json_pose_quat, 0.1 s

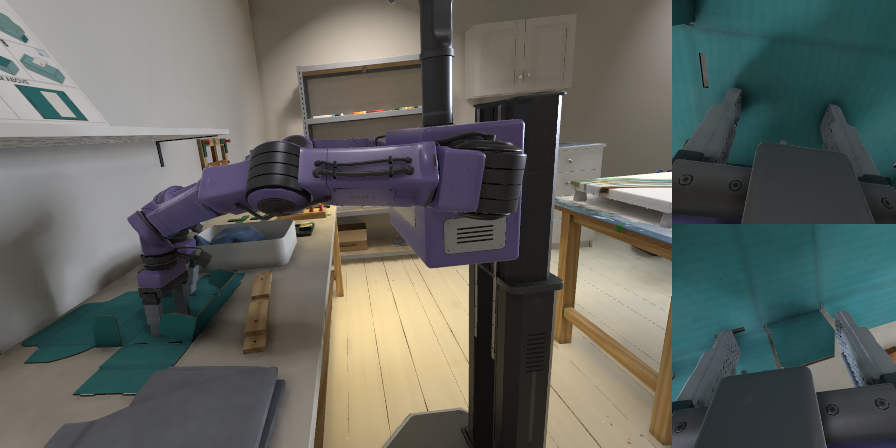R 699 -101 35, 24 -3 -97, 96 -13 24, 90. L 644 49 15, 5 -1 -100, -19 -98 0, 75. Base. Camera 294 727 363, -3 -97 -25, -99 5 -9
{"right": {"position": [0.699, -0.101, 0.035], "rotation": [0.091, 0.746, 0.655, 0.080], "gripper": 0.090}, "left": {"position": [0.644, 0.049, 0.015], "rotation": [0.001, 0.995, -0.096, 0.026], "gripper": 0.075}, "base": [0.000, 0.000, 0.000]}

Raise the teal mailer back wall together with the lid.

{"right": {"position": [0.683, -0.099, 0.047], "rotation": [0.060, 0.749, 0.658, 0.053], "gripper": 0.087}, "left": {"position": [0.645, 0.049, -0.001], "rotation": [-0.007, 0.995, -0.096, 0.026], "gripper": 0.076}}
